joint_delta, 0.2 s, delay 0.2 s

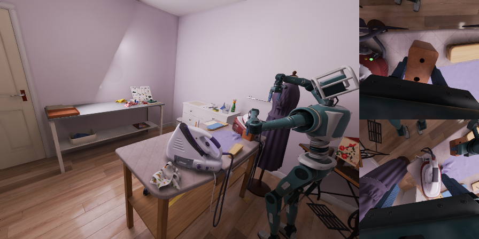R joints 133 6 -101 73 -47 97 -114, 416 22 1305, 0 0 -100, 0 100 0, 110. L joints 53 63 -56 120 76 -98 56, 385 279 1001, 1 0 -100, -8 100 0, 54. Torso joints 478. Base. Camera -475 1411 1536, 85 -41 -34, -41 -91 8

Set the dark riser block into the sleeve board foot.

R500500500501500500500500 L531492505487519478323490
